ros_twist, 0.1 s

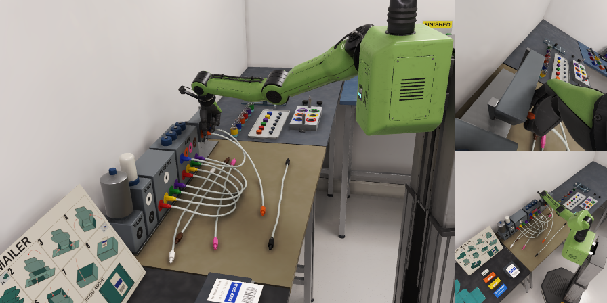R 545 -571 984, 16 19 -97, -40 -89 -24, 18, tips 14 32 124, 24 65 125, 6 65 125, -10 41 64. Base. Camera 483 1150 1720, -1 -90 -43, -100 4 -6

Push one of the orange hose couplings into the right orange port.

twist: {linear: {x: -0.012, y: -0.007, z: -0.007}, angular: {x: 0.00, y: 0.00, z: 0.00}}
gripper: {position: 0.030}
thumb: {thumb_x: -0.015, thumb_y: 0.012, thumb_z: -0.002}
index: {index_x: 0.000, index_y: 0.000, index_z: 0.000}
middle: {middle_x: 0.000, middle_y: 0.000, middle_z: 0.000}
ring: {ring_x: 0.000, ring_y: 0.000, ring_z: 0.000}
cmd_vel: {linear: {x: 0.000, y: 0.000}, angular: {z: 0.00}}
